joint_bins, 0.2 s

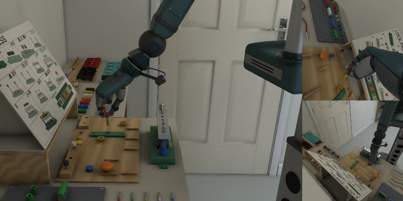R joints -83 49 101 -11 -28, 142 612 151, 30 8 -95, -25 97 1, 2, tips 15 35 124, 16 60 125, 7 44 64. Torso joints 770. Base. Camera -768 759 558, 89 -27 -37, -28 -96 3

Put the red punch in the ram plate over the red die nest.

131 113 163 108 128 0 128 128 128 128 128 128 128 128 128 128 128 128 128
